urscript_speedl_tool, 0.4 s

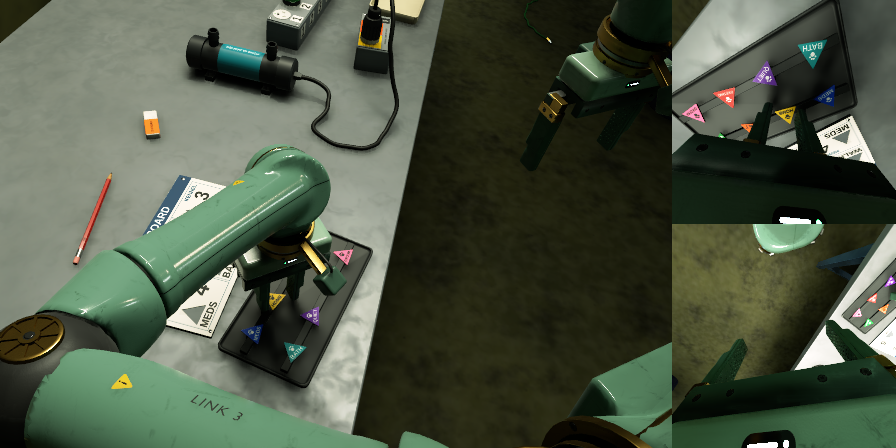R 327 406 494, 0 100 0, -91 0 -41, 110. L -4 624 404, 0 100 1, -88 0 -47, 32. Camera 647, 9 76 65, 99 -12 0

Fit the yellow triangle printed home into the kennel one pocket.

speedl(in_tool([-0.001, 0.000, 0.001, 0.00, 0.00, 0.00]), a=5) # right
rq_move(0) # right
speedl(in_tool([0.000, 0.000, 0.000, 0.01, 0.01, 0.00]), a=5) # left
rq_move(188) # left
